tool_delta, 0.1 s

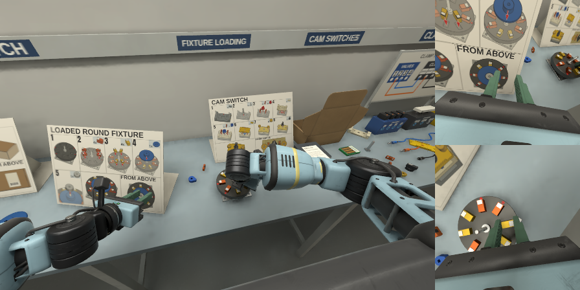R 107 516 382, 24 90 36, 84 -1 -54, 25. L -240 454 292, 18 55 82, 98 0 -21, 32. Base. Head -12 40. Camera 574, 0 64 77, 100 0 0

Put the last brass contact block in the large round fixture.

R500500500500501500510 L500500500 B500500500 E500500
